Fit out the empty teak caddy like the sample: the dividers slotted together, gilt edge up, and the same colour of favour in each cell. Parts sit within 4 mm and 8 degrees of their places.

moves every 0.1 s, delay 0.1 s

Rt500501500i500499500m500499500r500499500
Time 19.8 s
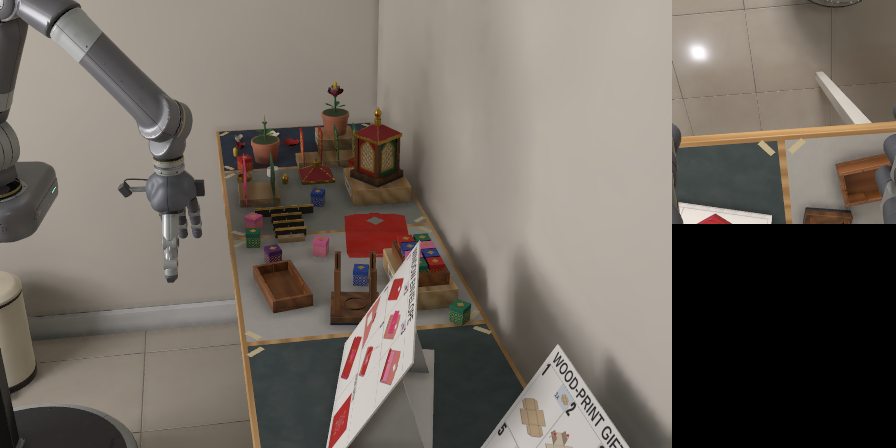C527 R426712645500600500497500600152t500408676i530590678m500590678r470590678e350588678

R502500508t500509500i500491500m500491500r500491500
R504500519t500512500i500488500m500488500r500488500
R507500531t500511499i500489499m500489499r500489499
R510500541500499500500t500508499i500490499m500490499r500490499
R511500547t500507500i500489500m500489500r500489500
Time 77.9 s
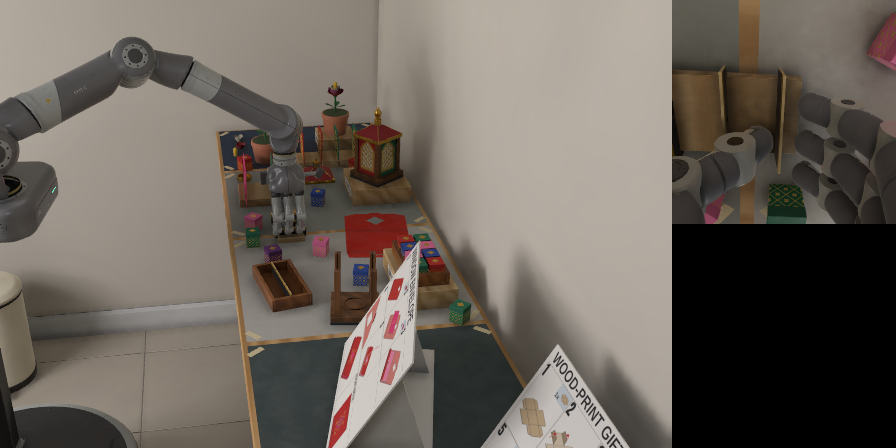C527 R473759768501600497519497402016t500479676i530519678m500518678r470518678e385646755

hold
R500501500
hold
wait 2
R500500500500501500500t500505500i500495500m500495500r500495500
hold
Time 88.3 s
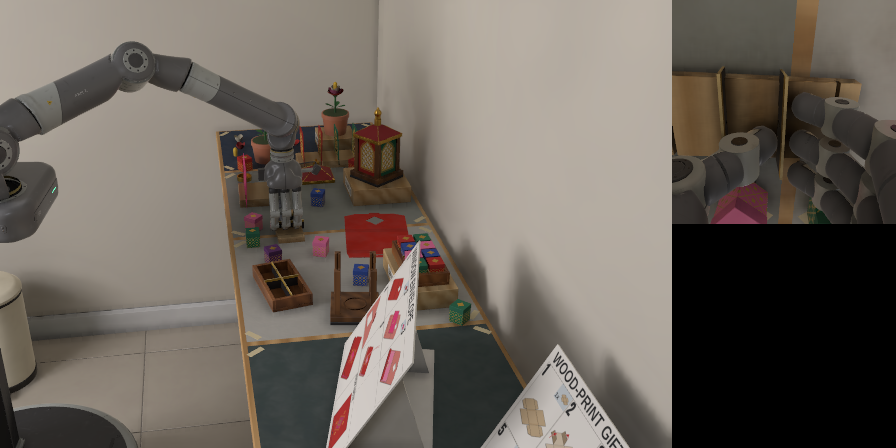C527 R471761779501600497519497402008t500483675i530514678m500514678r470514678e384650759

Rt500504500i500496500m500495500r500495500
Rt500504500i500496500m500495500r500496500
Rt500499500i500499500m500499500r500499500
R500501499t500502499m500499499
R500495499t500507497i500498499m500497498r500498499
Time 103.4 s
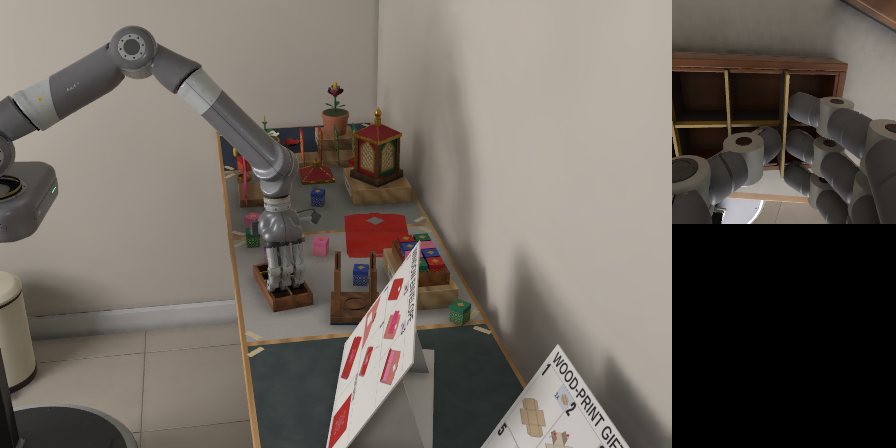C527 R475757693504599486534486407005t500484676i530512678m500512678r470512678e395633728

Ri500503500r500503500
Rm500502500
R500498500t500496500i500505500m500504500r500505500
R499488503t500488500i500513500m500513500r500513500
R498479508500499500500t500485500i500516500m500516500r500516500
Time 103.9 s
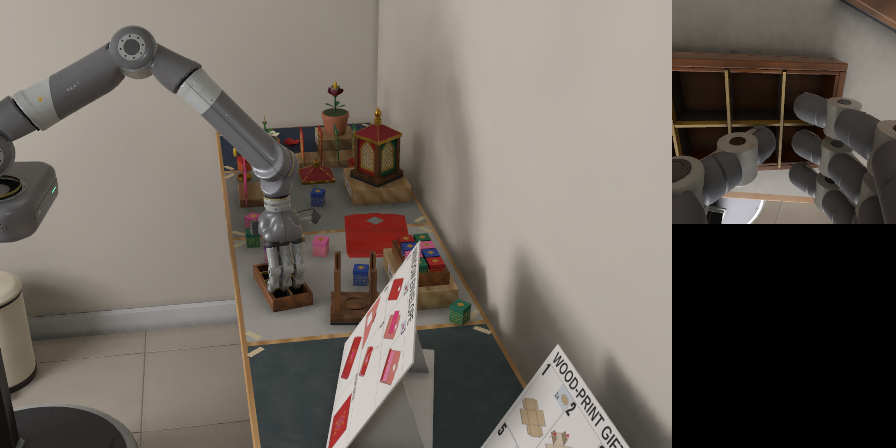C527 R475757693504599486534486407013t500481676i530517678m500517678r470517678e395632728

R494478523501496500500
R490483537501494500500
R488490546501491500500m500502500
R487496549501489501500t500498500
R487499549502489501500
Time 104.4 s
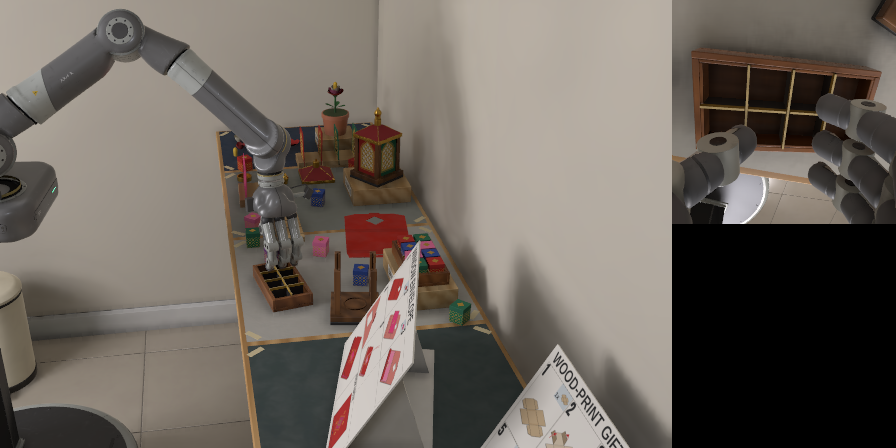C527 R471748709505599488543487411043t500466676i530532678m500533678r470532678e387624734

R487500550502489501500
R486500550502488502500e487498518
R487500550502488502500
R487500550502489501500
R487500549502489501500
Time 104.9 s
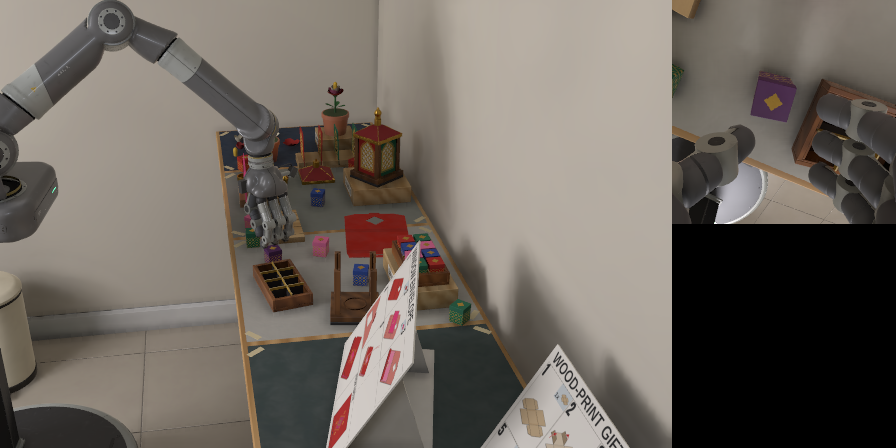C527 R463748737505600492562491422044t500465676i530532678m500533678r470532678e379621743

R487500549502488501500
R487500550502488501500
R487500548501489502500
R488500544501490502500
R490501540502491501500
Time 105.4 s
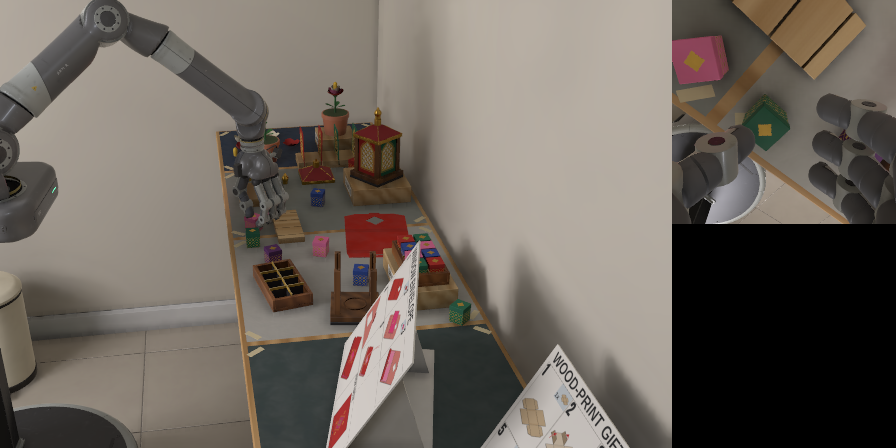C527 R454748767504600496579494439044t500465676i530532678m500533678r470532678e372622752

R492501534501493501500
R493503528501495501500
R494505522
R496506513501499500500
R498506507
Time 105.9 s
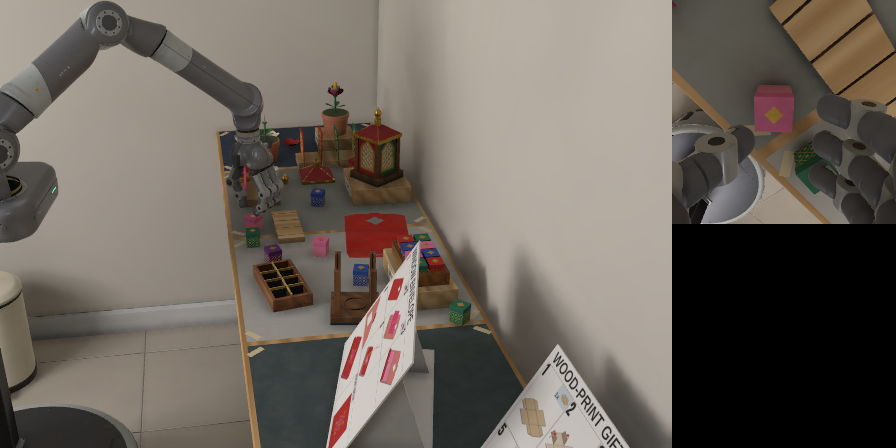C527 R450749782503600498585497447044t500465676i530532678m500533678r470532678e371625756

R500504502500499500500
hold
hold
hold
hold
R500507499
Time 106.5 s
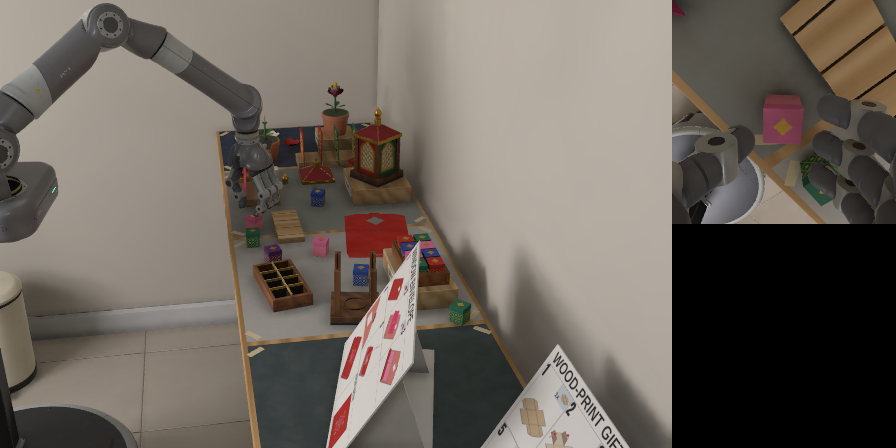C527 R450751784503600498586497448044t500465676i530532678m500533678r470532678e371626757

R500514499
R500515499
R500513500
R500510500
R500506500
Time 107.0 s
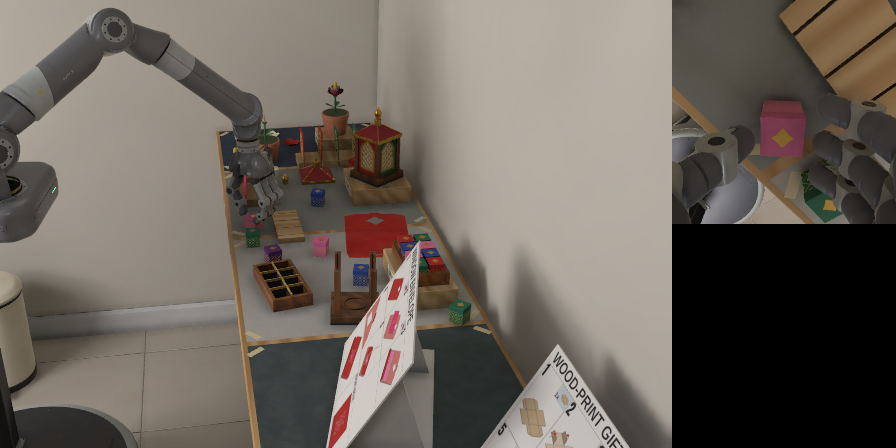C527 R450757784503600498586497448044t500465676i530532678m500533678r470532678e373629758

R500503499
hold
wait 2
Rt500505500i500496500m500495500r500496500
R500500500
Rt500505500i500496500m500495500r500496500
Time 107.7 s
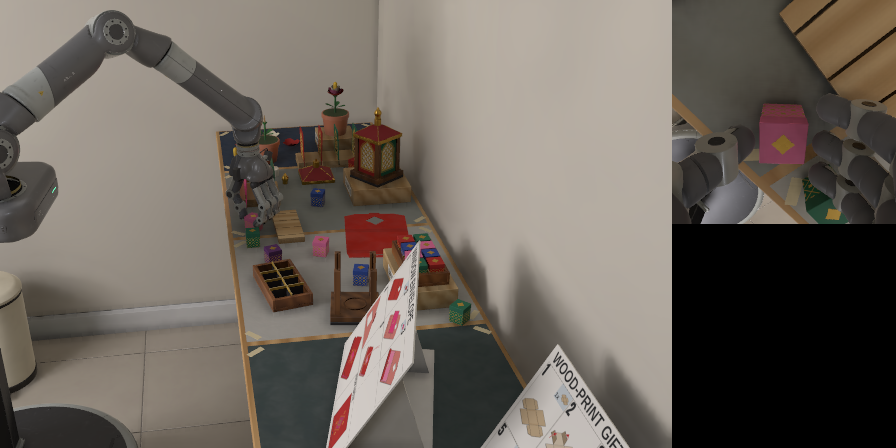C527 R450759784503600498586497448043t500466676i530532678m500532678r470532678e374630758

Rt500505500i500496500m500495500r500496500
Rt500504500i500496500r500496500
Rt500501500i500500501m500499500r500500501
Rt500503499i500501500m500498499r500501500
R500501500t500505498i500500499m500496498r500499499
Rt500506498i500498499
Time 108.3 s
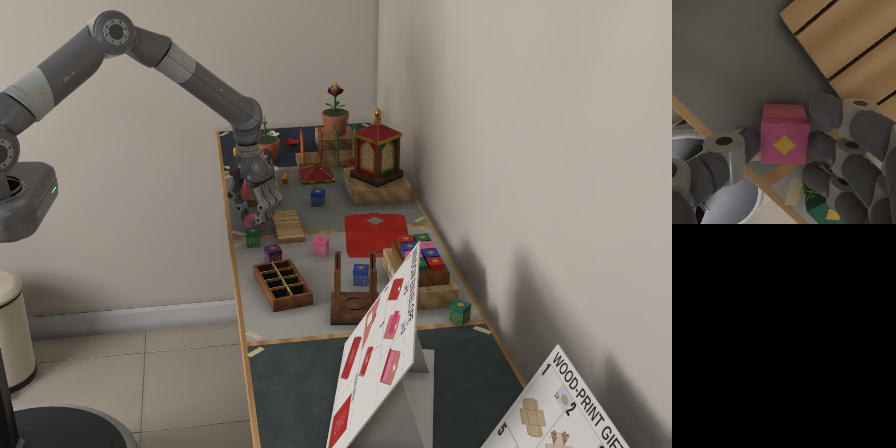C527 R450759784503600498586497448033t500471676i530527678m500527678r470527678e374630758

Rt500506499m500494499r500497500
R501493499t500506499i500498500
R501482498t500505499r500499500
R503472491501501500500t500505499i500498500m500492498r500499500
R507467479500504500500
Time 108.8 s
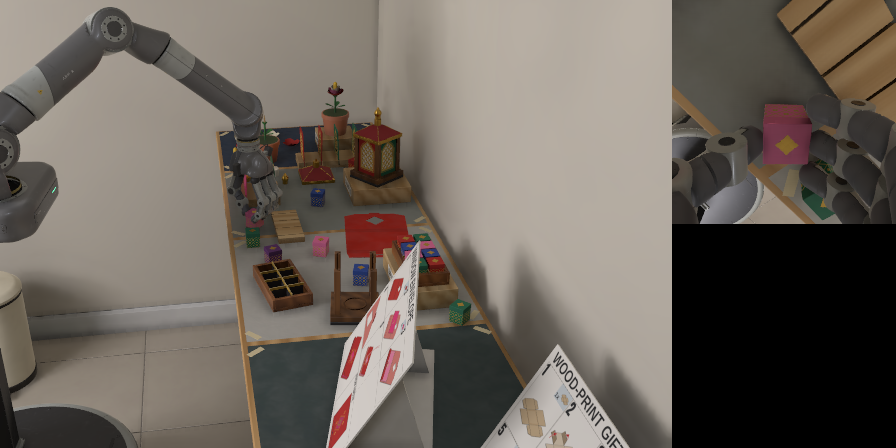C527 R451752782503600499585497448032t500473675i530524677m500528679r470524677e372626756

R512471466500508500500r500499500
R514480458500512500500
R517489453499514500500
R517495452499514500500
R517498451499514500500
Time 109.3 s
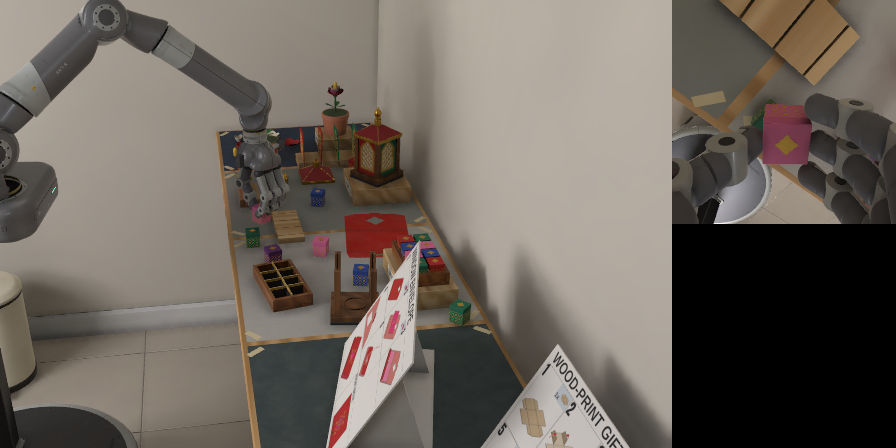C527 R459742759503600497572496430032t500473676i530523677m500528679r470523677e375620747

R517499451500513500500e513504488
R518500451500513500500e514506487
R517500452499513500500
R517500452499514500500
R516500454499513500500
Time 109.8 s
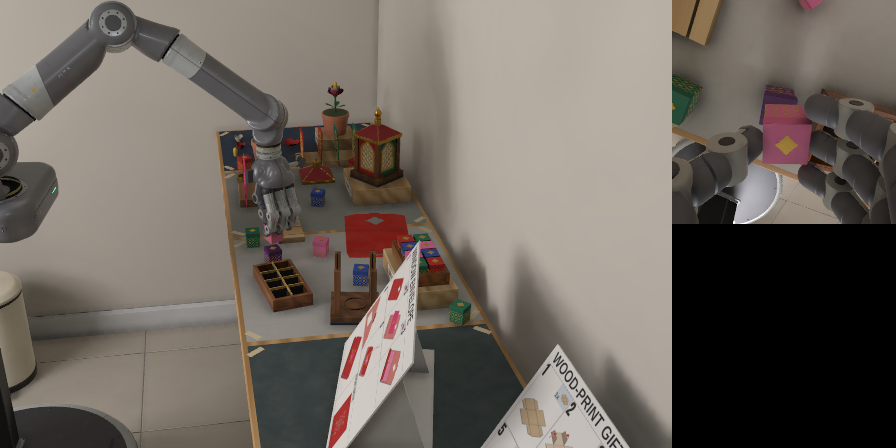C527 R468742735502600496554496416032t500473676i530523677m500528679r470523677e381622741

R515500458499511500500
R512501464500510500500
R510502470500508499500
R508504475499505499500
R506506483499502500500
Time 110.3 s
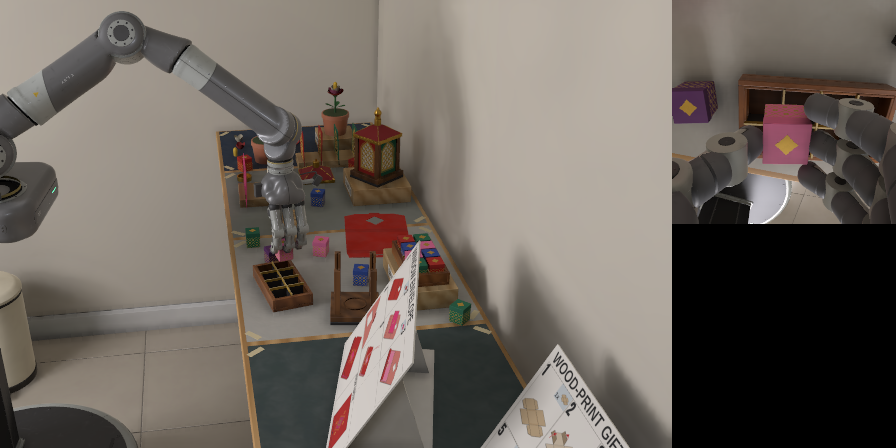C527 R476743713501600495536495407032t500473676i530523677m500528679r470523677e390626732

R504507491500501500500
R502506496
hold
hold
hold
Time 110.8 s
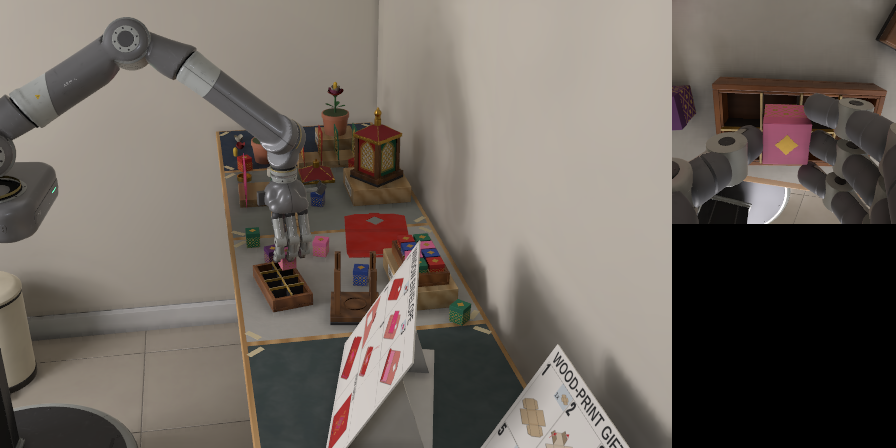C527 R477745710501600495535495406032t500473676i530523677m500528679r470523677e391628730

R500503501499500500500
R500506502
R500508501499500500500
R500508500
R500509500
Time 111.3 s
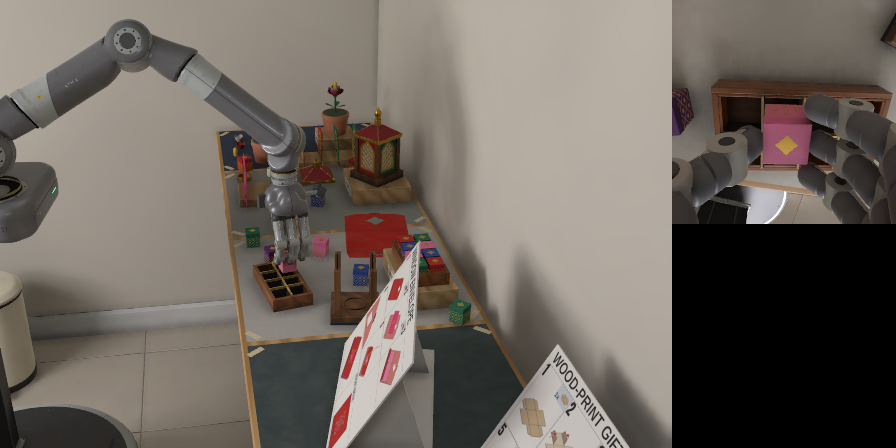C527 R477748711501600493535493406032t500473676i530523677m500528679r470523677e392630731

R500509500
R500511500
R500513500
R500512500
R500509500
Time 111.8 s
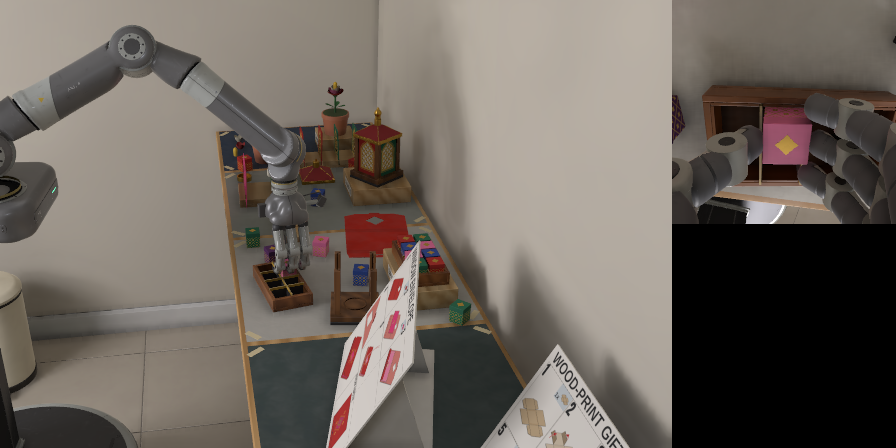C527 R477754711501600493535493406032t500473676i530523677m500528679r470523677e394633732

R499505500
hold
hold
hold
R500499500t500504499m500493498
R500498500t500501500m500498500
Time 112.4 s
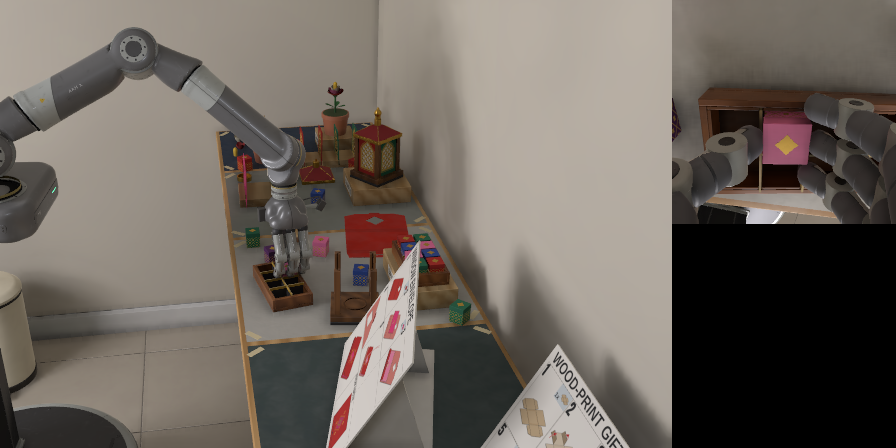C527 R477756711501600493535493406032t500473676i530523677m500528679r470523677e394634732

R500498500t500499500i500501500m500501500r500501500
Rt500498500i500503500m500502500r500503500
Rt500496500i500504500m500503500r500504500
Rt500495500i500505500m500504500r500505500
Rt500495500i500506501m500504500r500506501
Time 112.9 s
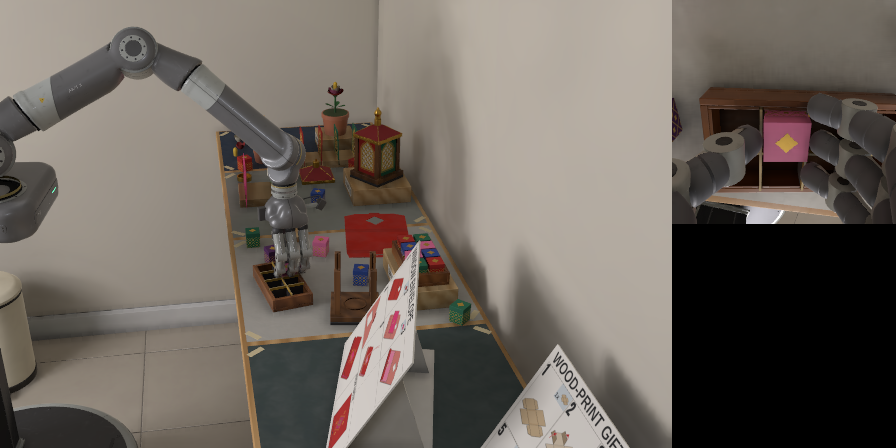C527 R477756711501600493535493406038t500470676i530526677m500531679r470526677e394634732

Rt500496500m500501500
Ri500504501m500500499r500504500
R500498500m500499499r500502500
R499489502
R497480506
